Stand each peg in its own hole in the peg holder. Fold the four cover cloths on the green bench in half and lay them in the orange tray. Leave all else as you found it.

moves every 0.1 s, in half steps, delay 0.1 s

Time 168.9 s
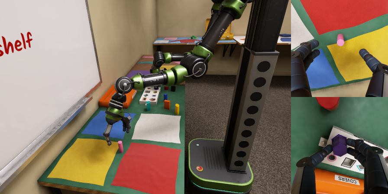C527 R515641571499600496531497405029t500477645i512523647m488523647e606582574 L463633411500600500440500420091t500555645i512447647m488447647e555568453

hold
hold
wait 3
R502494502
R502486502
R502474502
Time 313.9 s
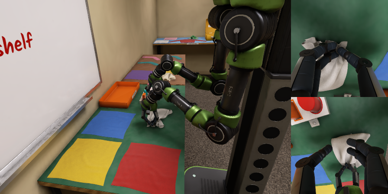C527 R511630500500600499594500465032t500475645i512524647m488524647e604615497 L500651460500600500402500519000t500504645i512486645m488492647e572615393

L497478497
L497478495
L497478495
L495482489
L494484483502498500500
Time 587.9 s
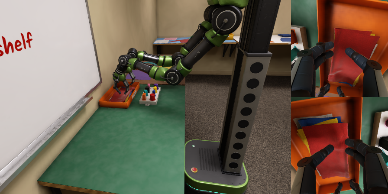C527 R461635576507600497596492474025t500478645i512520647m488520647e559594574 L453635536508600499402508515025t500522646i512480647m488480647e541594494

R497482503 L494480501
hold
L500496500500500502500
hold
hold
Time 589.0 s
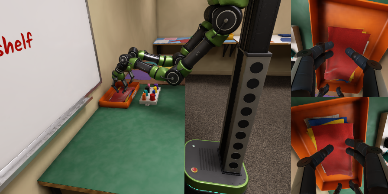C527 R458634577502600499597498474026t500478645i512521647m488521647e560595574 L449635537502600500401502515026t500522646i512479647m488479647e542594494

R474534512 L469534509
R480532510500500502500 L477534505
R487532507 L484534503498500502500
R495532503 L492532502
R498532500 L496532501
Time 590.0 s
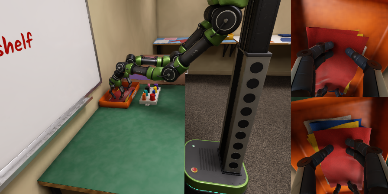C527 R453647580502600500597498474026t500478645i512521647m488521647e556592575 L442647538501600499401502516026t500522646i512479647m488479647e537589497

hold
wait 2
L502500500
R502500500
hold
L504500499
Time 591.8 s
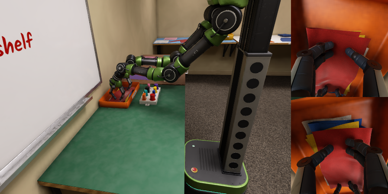C527 R453648580501600500597498475026t500478645i512521647m488521647e556592575 L443648538501600499401501515026t500522646i512479647m488479647e537590496

R505500497500498500500 L509502496500498500500
R505500497 L509500496
R505500497 L509500496500498500500
R505500497502498500500 L509498496
R505500497 L509500496500498500500
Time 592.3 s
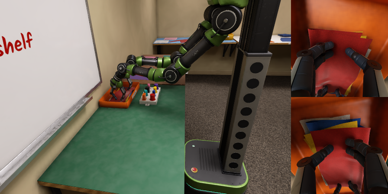C527 R454648579502600500597498476026t500478645i512521647m488521647e557593575 L445649537501600499401502513026t500522646i512479647m488479647e539591496

R505500497500498500500 L509500496
R507500496500498500500 L509500496500498500500
L509500496
R505500497500498500500 L509500496500498500500
R505500497 L509502496500498500500
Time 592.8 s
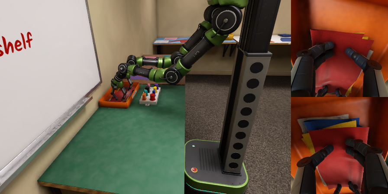C527 R455648579502600500597498477026t500478645i512521647m488521647e558594575 L446649537502600499401502512026t500522646i512479647m488479647e540593495

R505500497500498502500 L509502496
hold
hold
hold
hold
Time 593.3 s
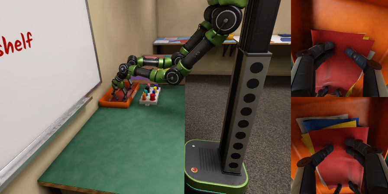C527 R455648578501600500598499478026t500478645i512521647m488521647e559594574 L447649536502600499401502511026t500522646i512479647m488480646e541594494

hold
R502488500 L502488500500500502500
R504472499 L502472500
R504436499 L506434499503500503500
R508404500498500502500 L508402498
R508392498 L509390496
R510404498 L509402496
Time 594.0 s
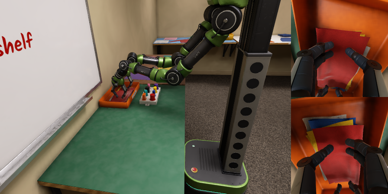C527 R455641578501600500598499478026t500478645i512521647m488521647e559594574 L448641536500600500401500511026t500522646i512479647m488480646e542594494

R508436498 L508434498
hold
hold
hold
hold
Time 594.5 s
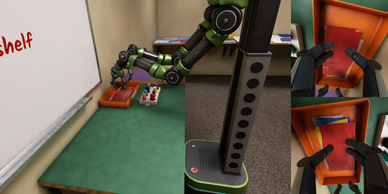C527 R457628578500600500598500478026t500478645i512521647m488521647e558594575 L449628536500600501401500511026t500522646i512479647m488480646e541593495

hold
R510492500500502502500 L509492494499498504500
R518484500501506506500t500499500 L516484490499494506500t500501500i500499500m500499500
R537468502504514511500 L531470481501490512500
R554456505505520515500t500496500i500504500m500504500 L545456472501486516500t500504500i500496500m500496500
R572448509508526517500t500496500 L556448457500482518500t500504500i500496500m500496500
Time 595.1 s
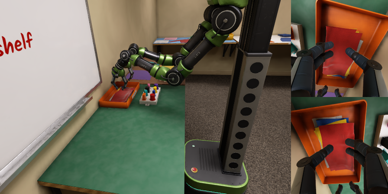C527 R458626578497600500597503475027t500477645i512521647m488521647e560596574 L450626534497600500400497509027t500523646i512479647m488479647e543595494

R581448517508526517500i500504500m500504500 L564448445500480518500m500496500
R585456525507526515500t500491500i500510500m500509500 L563456433499480516500t500509500i500491500m500490500
R585464533504522511500t500496500i500504500m500504500 L559464424499480513500t500503500i500496500m500496500
R582470538504520507500t500490500i500511500m500511500 L556470418498480509500t500510500i500490500m500490500
R582474540503520505500t500497500i500503500m500504500 L555474414497482507500t500503500i500497500m500497500
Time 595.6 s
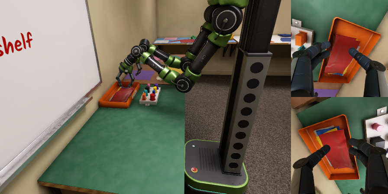C527 R474616582486599506590515459043t500469645i512530647m488529647e574604574 L462617523484599500401484496043t500531646i512471647m488470647e556604488

R583476542505520505500t500490500i500511500m500511500 L555476414497482507500t500511500i500489500m500490500
R583476542505520505500t500497500i500503500m500503500 L557476414499484504500t500503500i500497500m500497500
R583474542505520505500t500489500i500511500m500510500 L557476414499482504500t500510500i500490500m500490500
R583474542503518503500t500496500i500503500m500503500 L558476416499484504500t500503500i500496500m500496500
R583476542503518503500t500489500i500511500m500511500 L556476416497482507500t500511500i500489500m500489500
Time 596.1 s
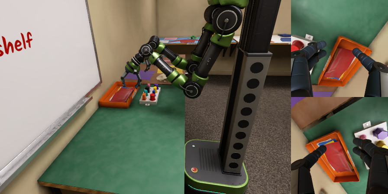C527 R491611591483598511583521447062t500460646i512539647m488539647e586609575 L473612506480598497404479483061t500539646i512462647m488462647e566610480

R581476542503518503500t500497500i500504500m500504500 L556476416497484507500t500503500i500496500m500496500
R576478539505518503500t500490500i500511500m500511500 L551478422497484505500t500511500i500489500m500489500
R566480533505516503500t500496500i500504500m500504500 L546480431497486505500t500504500i500495500m500495500
R553486526504512501500t500489500i500511500m500512500 L536484447t500512500i500488500m500488500
R534490517502508502500t500483500i500517500m500517500 L525488464498492502500t500517499i500483499m500483499
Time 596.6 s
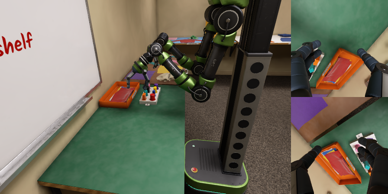C527 R506606599481597516575525438085t500449646i512550647m488550647e596612576 L484607489476597493407475473084t500551646i512450647m488450647e575613474

R521494510t500481500i500522499m500522499 L514494481t500521500i500479500m500479500
Rt500487500m500515499
Rt500491499m500508499 Lt500509499i500492499m500492499
Lm500497500
Lm500499500
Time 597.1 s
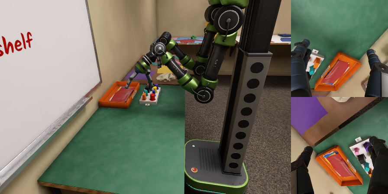C527 R511605602481597517572526436126t500428646i512573646m488573646e598613576 L487606484475597492408474470126t500574646i512427647m488427647e578613473

Li500499500
hold
hold
hold
hold
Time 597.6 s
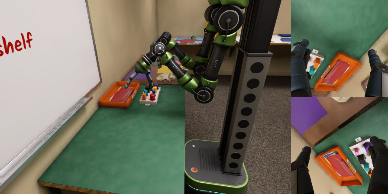C527 R511605601481597517572526436126t500425645i512574646m488574646e598613576 L487606485475597492408474470126t500575645i512426646m488426647e578613473

hold
hold
hold
hold
hold
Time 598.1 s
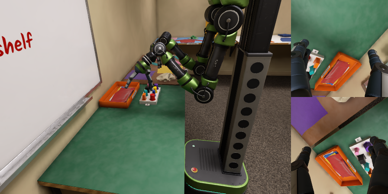C527 R511605601481597517572526436126t500425645i512574646m488574646e598613576 L487606485475597492408474470126t500575645i512426647m488426647e578613473

done
